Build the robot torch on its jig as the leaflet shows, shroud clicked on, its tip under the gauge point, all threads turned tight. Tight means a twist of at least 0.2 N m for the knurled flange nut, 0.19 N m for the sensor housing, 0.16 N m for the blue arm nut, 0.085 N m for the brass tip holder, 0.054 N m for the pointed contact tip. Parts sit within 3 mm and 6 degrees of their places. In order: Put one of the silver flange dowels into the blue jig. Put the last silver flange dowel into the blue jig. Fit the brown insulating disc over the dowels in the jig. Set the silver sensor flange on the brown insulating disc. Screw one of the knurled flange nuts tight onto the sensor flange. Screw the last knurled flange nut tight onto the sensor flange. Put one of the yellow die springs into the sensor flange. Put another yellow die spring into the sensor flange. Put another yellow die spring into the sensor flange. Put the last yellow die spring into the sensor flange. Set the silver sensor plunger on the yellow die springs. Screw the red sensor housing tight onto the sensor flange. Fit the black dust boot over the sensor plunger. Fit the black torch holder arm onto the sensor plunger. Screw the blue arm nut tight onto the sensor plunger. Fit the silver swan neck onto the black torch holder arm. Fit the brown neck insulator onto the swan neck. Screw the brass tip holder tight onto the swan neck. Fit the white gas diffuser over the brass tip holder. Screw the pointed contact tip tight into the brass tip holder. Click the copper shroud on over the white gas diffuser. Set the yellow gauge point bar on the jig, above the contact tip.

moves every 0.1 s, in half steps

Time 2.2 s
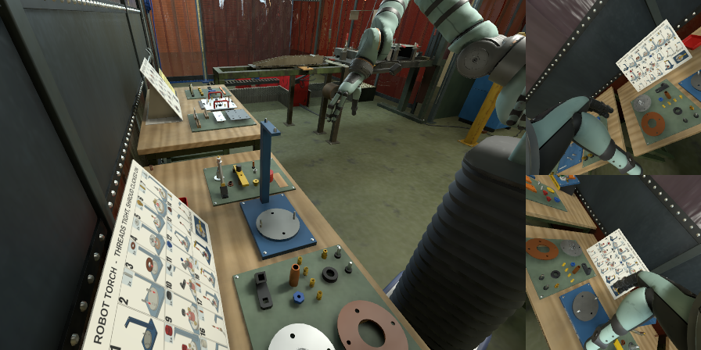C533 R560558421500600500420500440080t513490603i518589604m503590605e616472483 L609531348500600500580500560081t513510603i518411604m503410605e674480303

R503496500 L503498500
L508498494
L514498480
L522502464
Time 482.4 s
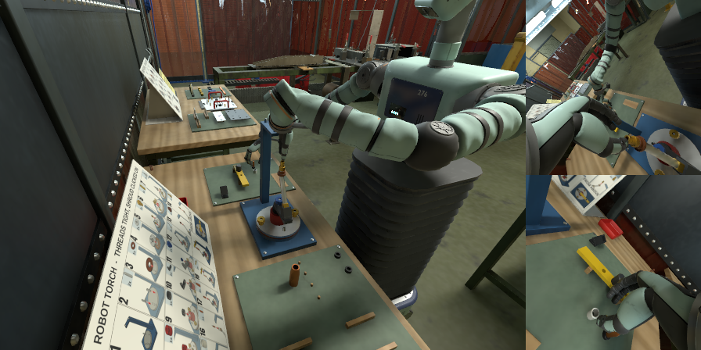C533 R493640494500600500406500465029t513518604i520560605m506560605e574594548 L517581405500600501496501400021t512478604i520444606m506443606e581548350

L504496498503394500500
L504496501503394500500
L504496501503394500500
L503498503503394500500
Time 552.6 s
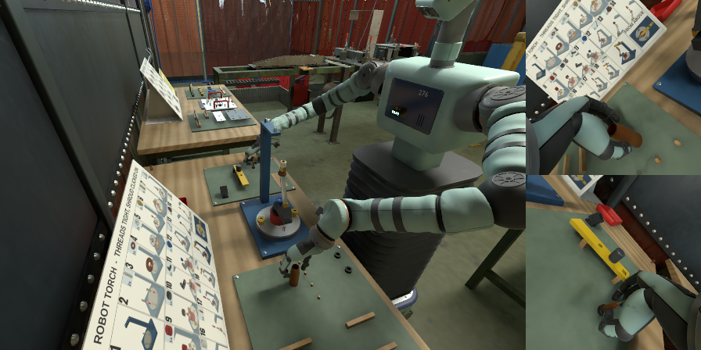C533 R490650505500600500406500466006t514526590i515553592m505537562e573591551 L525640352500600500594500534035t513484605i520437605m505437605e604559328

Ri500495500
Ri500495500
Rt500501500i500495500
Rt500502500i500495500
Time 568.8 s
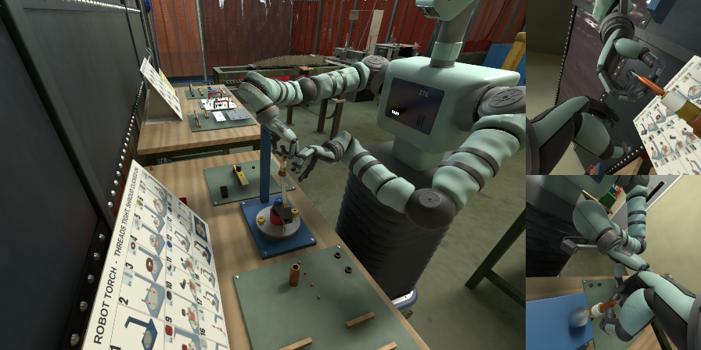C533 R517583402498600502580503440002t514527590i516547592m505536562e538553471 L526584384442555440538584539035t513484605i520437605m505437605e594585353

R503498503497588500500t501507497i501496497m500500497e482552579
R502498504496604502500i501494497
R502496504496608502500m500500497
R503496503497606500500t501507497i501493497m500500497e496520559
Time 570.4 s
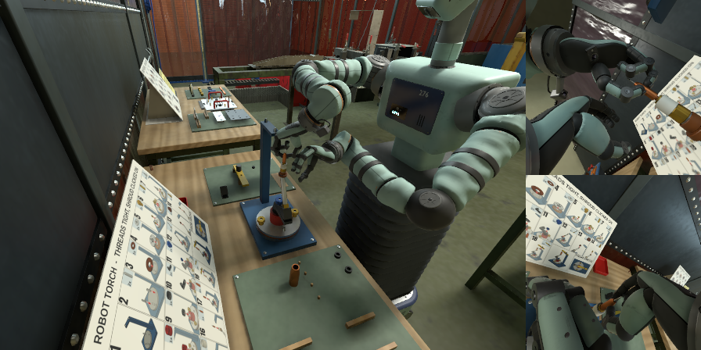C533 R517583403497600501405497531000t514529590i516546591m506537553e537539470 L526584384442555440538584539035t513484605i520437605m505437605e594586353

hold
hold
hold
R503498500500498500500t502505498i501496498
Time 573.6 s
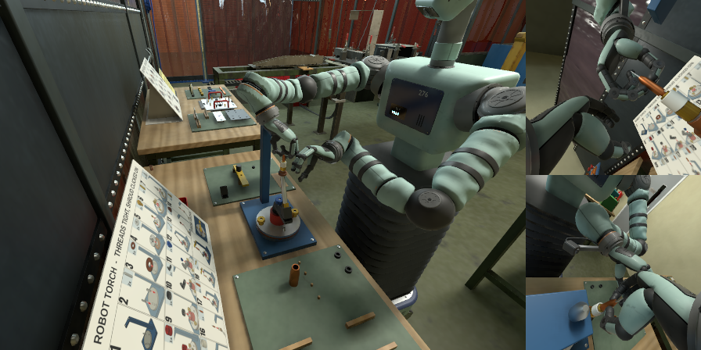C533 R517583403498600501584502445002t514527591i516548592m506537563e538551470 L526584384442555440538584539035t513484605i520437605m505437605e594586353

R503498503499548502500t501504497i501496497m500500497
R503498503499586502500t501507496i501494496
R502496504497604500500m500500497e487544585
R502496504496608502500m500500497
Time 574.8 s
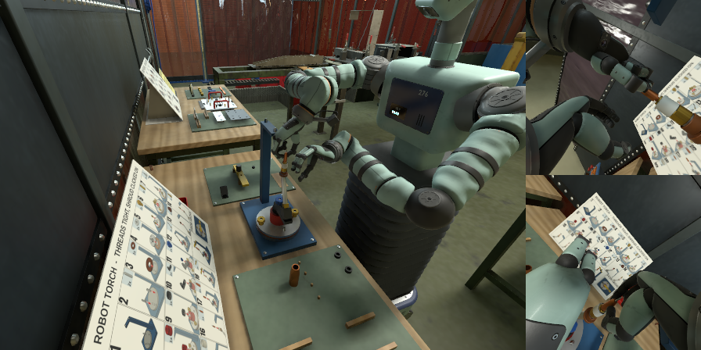C533 R517583403499600500404500474000t513529590i516546591m506537554e533550485 L526584384442555440538584539035t513484605i520437605m505437605e594585353

R503498500500606503500
R501498498502600504500
R501496498502562504500
R503496500502522501500
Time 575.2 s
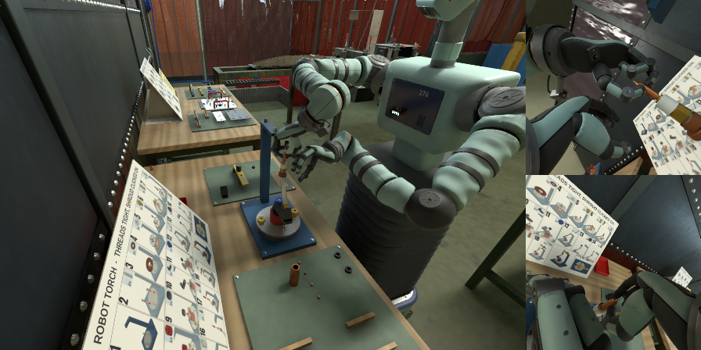C533 R517583403498600501405498530000t513529590i516546591m506537553e537538471 L526584383442555440538584539035t513484605i520437605m505437605e594585353

hold
hold
hold
hold
R503498500500498500500t502504498i501496498
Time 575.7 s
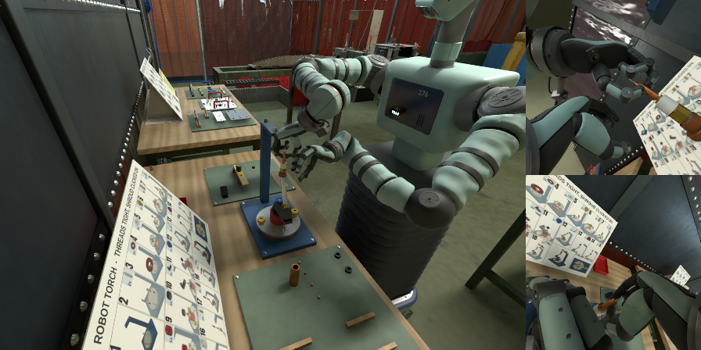C533 R517583403498600501405498531000t513529590i516546591m506537553e538537470 L526584384442555440538584539035t513484605i520437605m505437605e594585353

R503498500500494500500t500501500i500499500
R502498501500490500500t500499500i500501500
R502498501500482500500t500498500i500502500
R503498500501448498500t500497500i500502500
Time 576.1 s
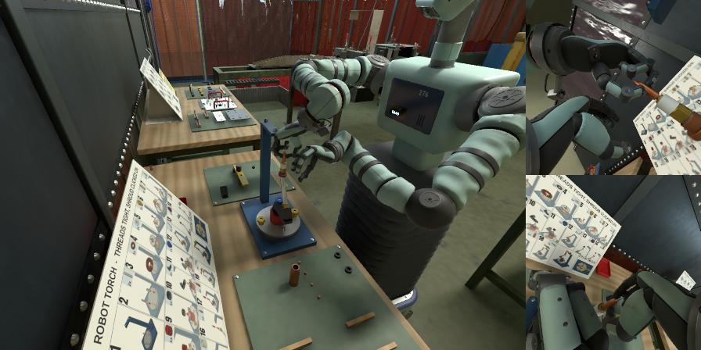C533 R517583403498600501403498525001t513528590i516548591m506537553e537539472 L526584384442555440538584539035t513484605i520437605m505437605e594585353

R504498501501412498500t500497500i499502500
R502498504500398500500t500497500i499503500
R501498506500394500500t500499500
R500496503501394498500
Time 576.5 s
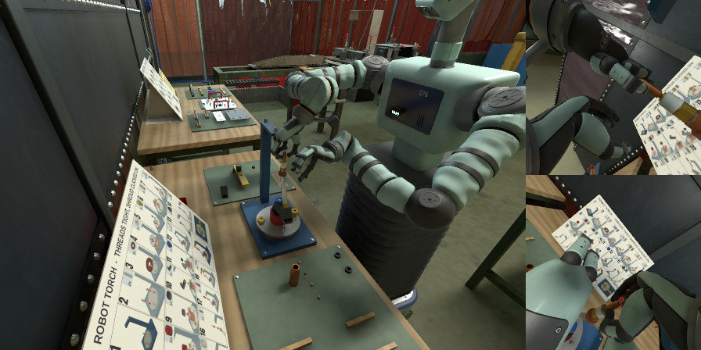C533 R517584403499600501412499452006t513525590i515551591m506537553e533552487 L526584384442555440538584539035t513484605i520437605m505437605e594585353

R502496501501392498500
R503498500500392500500i500502500m500500501
R501496498500394500500e506532508
R500496500501394498500
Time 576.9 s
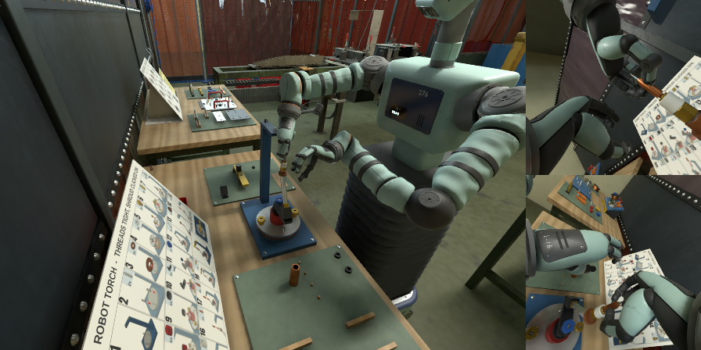C533 R517584403497600502466501406007t513525590i515552591m506537553e533559494 L526584384442555440538584539035t513484605i520437605m505437605e594585353

R502498501503394497500m500500501
R502498501501394498500
R501496498501394498500t501500500m500499503
R503496500501394498500m500500505
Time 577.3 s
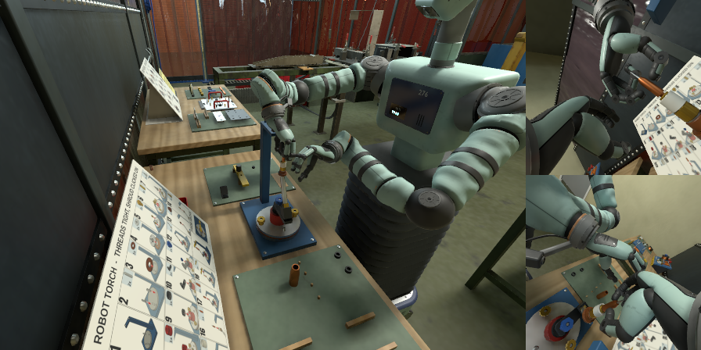C533 R517584403498600501545502411007t513525590i515553591m506537554e535557483 L526584384442555440538584539035t513484605i520437605m505437605e594585353

R506496499501400498500m500500505
R506496499502438501500m500500505
hold
hold
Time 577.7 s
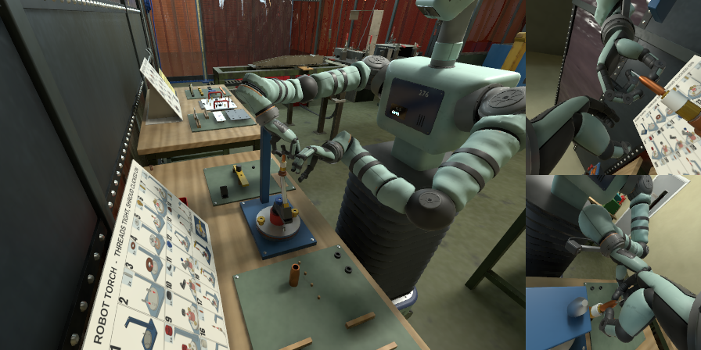C533 R517583402498600500587502450007t514525590i515553591m506537561e538551469 L526584383442555440538584539035t513484605i520437605m505437605e594585353

R501496506502500501500
Rm500500501
hold
Rt500502500i500497500
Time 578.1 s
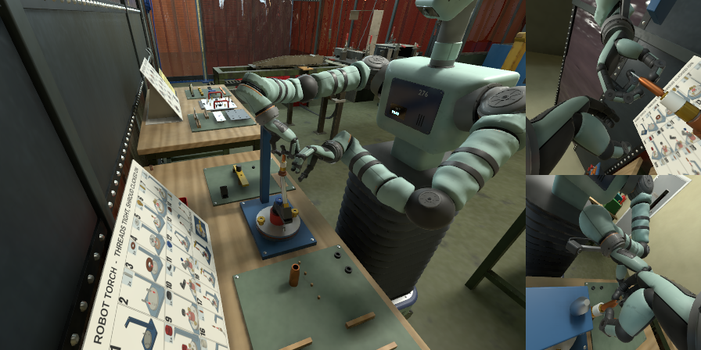C533 R517583403498600501587502450007t514525590i515553591m506536562e539550469 L526584384442555440538584539035t513484605i520437605m505437605e594585353

R504498501500502500500t500504500i500495500
R503498503500504500500
R502496504500506500500i501495500
Rt501502500i501495500
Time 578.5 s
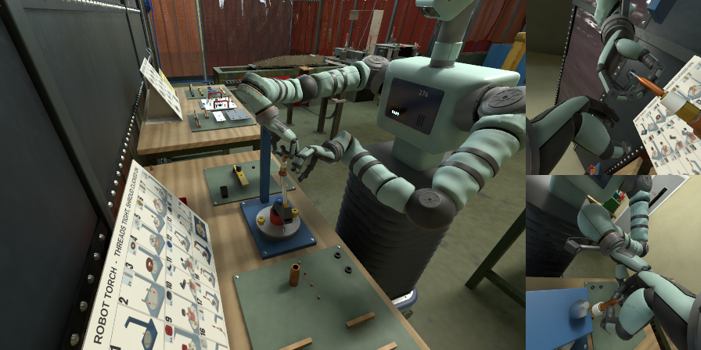C533 R517583403498600501586502448002t514528590i515549592m506536562e538551470 L526584384442555440538584539035t513484605i520437605m505437605e594585353

R503498500500504500500t500498500i500499500
R503498500500512500500t501501499i500498498m500500499
R503498503499548502500t501504498i501497497m500500497
R503498503499588502500t501506497i501495497
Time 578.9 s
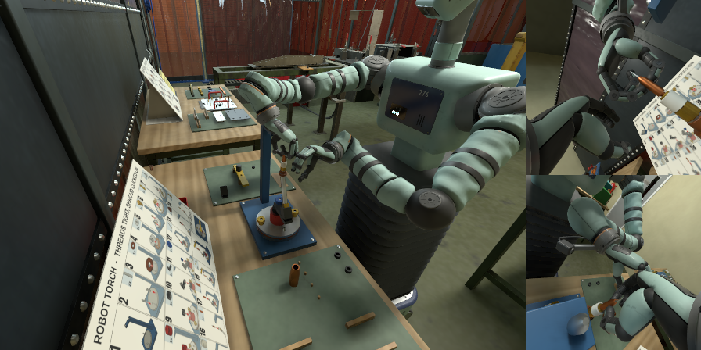C533 R517583402498600502580503440001t515528590i516547591m506536562e536554475 L526584384442555440538584539035t513484605i520437605m505437605e594585353

R502496504496604502500t501506497m500500497e485542588
R502496504496606502500m500500497
R503496503496608502500t501507497i501494498
R504498501496608502500m500500497e494496542
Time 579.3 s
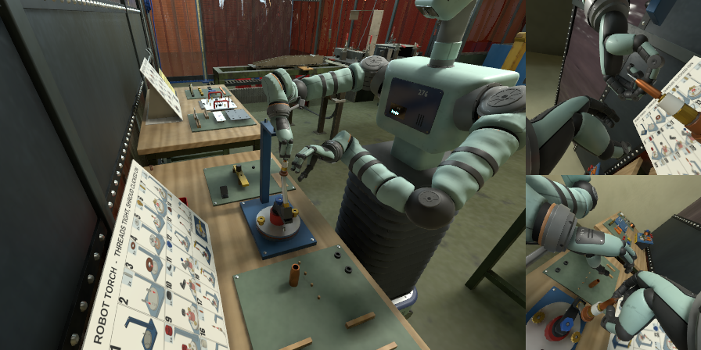C533 R517583403497600502503502400000t514529590i516546591m506537557e533558493 L526584384442555440538584539035t513484605i520437605m505437605e594585353

R506498499496606502500t501508497
R504498498496606502500i501494497m500500497
R504498498497608500500
R504498498497608500500
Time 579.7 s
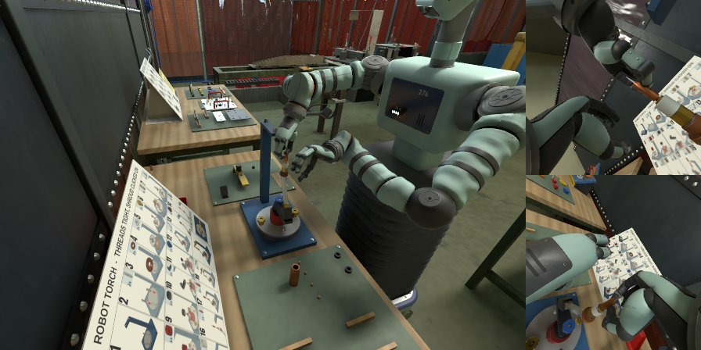C533 R517583403499600501429500429000t513529590i516546591m506537554e532553492 L526584384442555440538584539035t513484605i520437605m505437605e594585353

R503498497497608503500t503508497m500501499
R503500497499608504500
R503500497500606503500
R504498498500600503500
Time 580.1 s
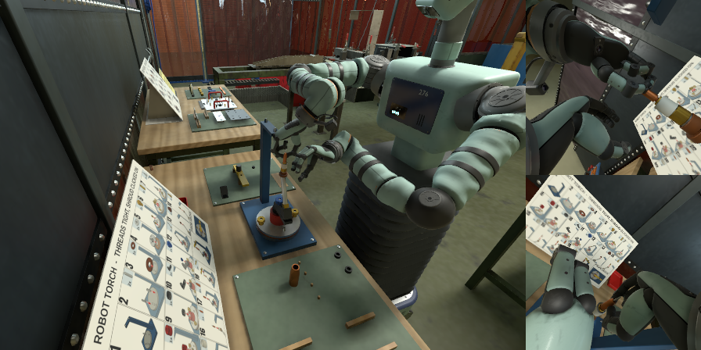C533 R517583403499600500400499493000t513530590i516546591m506537553e535542477 L526584384442555440538584539035t513484605i520437605m505437605e594585353

R503498500500562503500
R500498500502522501500
R502498501
R503498503502500501500
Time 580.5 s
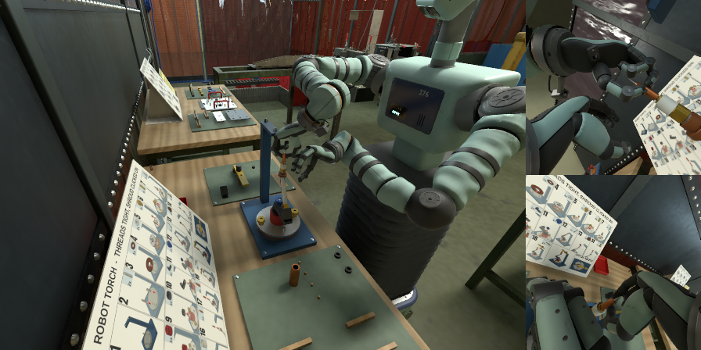C533 R517583403498600500405498531000t513530590i516546591m506538553e538536470 L526584384442555440538584539035t513484605i520437605m505437605e594585353

hold
hold
R503498500500498500500t503506497i501495498m500500499
R503498500500494500500t501502499i500498499m500500499
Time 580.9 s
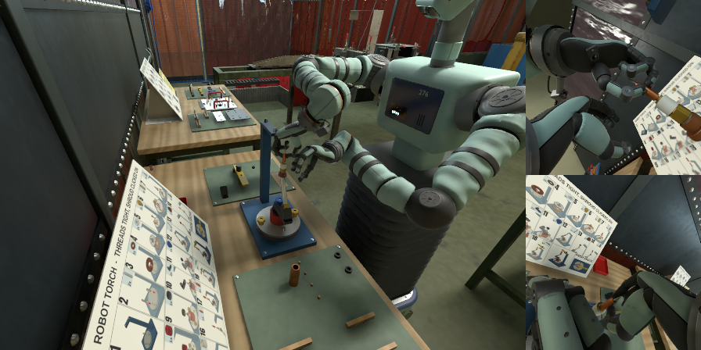C533 R517583403498600501405498530000t513530590i516546591m506538553e537536470 L526584384442555440538584539035t513484605i520437605m505437605e594585353

R503498500501490498500t500499500i500501500m500500501
R503498500501482498500t500498500m500500501
R503500500501448498500t500497500i500502500
R503498500501414498500t500497500i500502500
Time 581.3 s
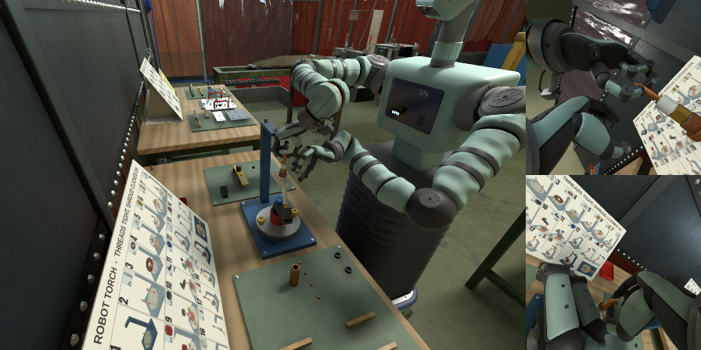C533 R517583403499600501401498517001t513528590i516548592m506538554e535540475 L526584384442555440538584539035t513484605i520437605m505437605e594585353

R500498503500398500500t500495501i499506500m500500501
R499498504500394500500t501497500m500499504
R502496504500392500500t501499500m500500505
R502496501500392500500m500500505
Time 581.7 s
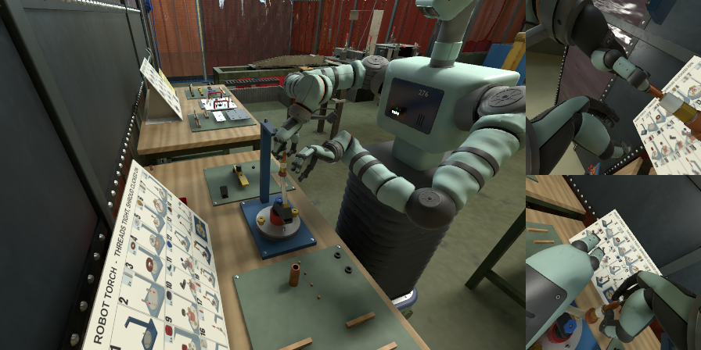C533 R517583403498600502424500435008t514524590i515554592m506537557e533553491 L526584384442555440538584539035t513484605i520437605m505437605e594585353

R502498501501394498500m499500505e503540531
R500498500501394498500t501500500
R500496500501394498500
R500496500501394498500m500500501
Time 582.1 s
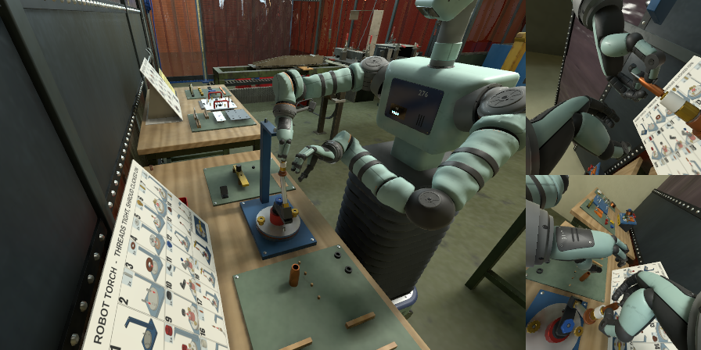C533 R517584403498600502495502400008t514525590i515554592m505537561e533559494 L526584384442555440538584539035t513484605i520437605m505437605e594586353

R503496500501392498500
R503498500501394498500
R503498500501394498500
R503496500503402500500
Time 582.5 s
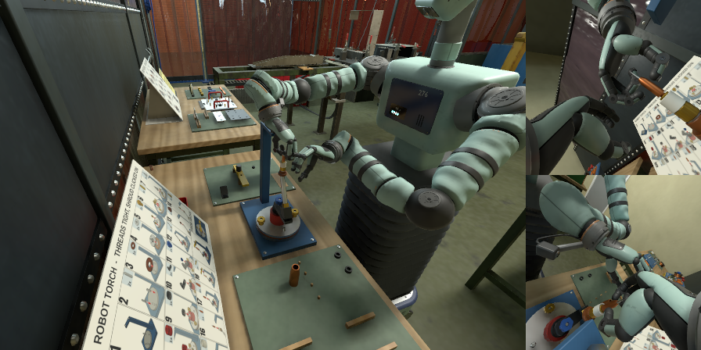C533 R517584403498600501562502422008t515525590i515554592m505537562e536555478 L526584384442555440538584539035t513484605i520437605m505437605e594586353

R504496501502440501500
R504496501502480501500
hold
R502496504502500501500
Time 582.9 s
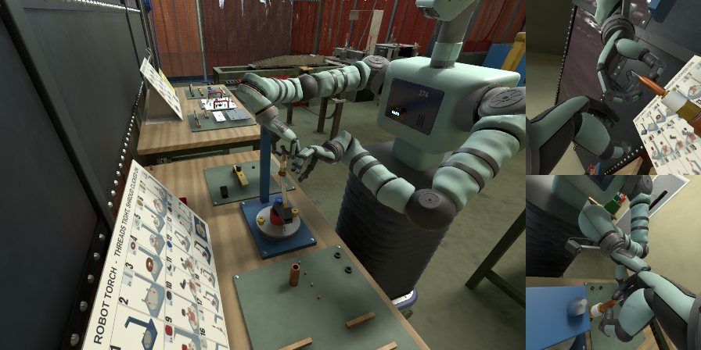C533 R517583403499600501587502450008t515525590i515554592m505537562e538550469 L526584384442555440538584539035t513484605i520437605m505437605e594586353

R502498504
Rt500502500i500497500
R504498501500502500500t500504500i501495500
R504498501500504500500t500504500i501495500
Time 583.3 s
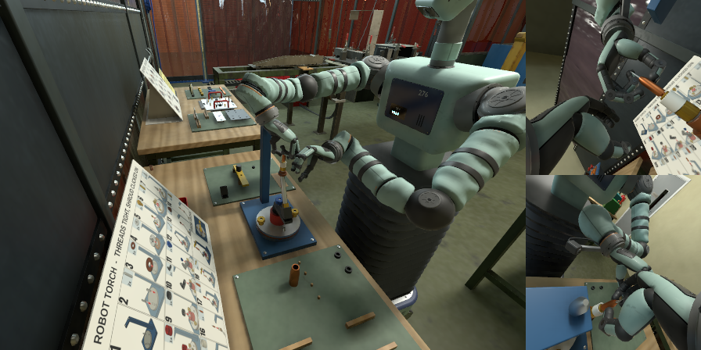C533 R517583403498600501586502450005t515526590i515552592m505537562e538550469 L526584384442555440538584539035t513484605i520437605m505437605e594586353

R503496503500504500500i501495500
R503496503499504502500t500502500i501495500
R503498503499506502500t500499500i500495500
R502498501500512500500t500499499i500498498
